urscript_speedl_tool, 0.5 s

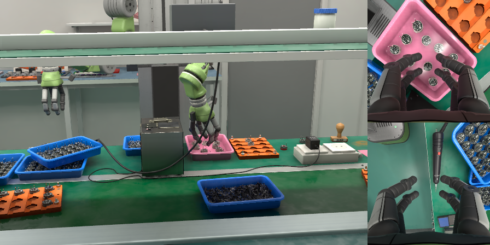R -500 369 1502, 2 100 0, 1 0 -100, 47, tips 18 -31 146, 18 31 146, -18 31 146, -18 -31 146. L 80 470 1421, 21 96 21, 71 0 -71, 27, tips 18 22 146, 18 -22 146, -18 -22 147, -18 21 146. Base. Camera 525, 0 27 96, 100 1 0

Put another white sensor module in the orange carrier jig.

speedl(in_tool([0.000, 0.000, 0.000, 0.00, 0.00, 0.00]), a=5) # right
rq_move(160) # right
set_thumb([0.000, 0.000, 0.000]) # right
set_index([0.000, 0.000, 0.000]) # right
set_middle([0.000, 0.000, 0.000]) # right
set_ring([0.000, 0.000, 0.000]) # right
speedl(in_tool([-0.010, -0.001, 0.054, 0.00, 0.00, 0.00]), a=5) # left
rq_move(215) # left
set_thumb([0.000, -0.009, 0.000]) # left
set_index([0.000, 0.009, 0.000]) # left
set_middle([0.000, 0.010, 0.000]) # left
set_ring([0.000, -0.008, 0.000]) # left
set_base([0.000, 0.000, 0.000])
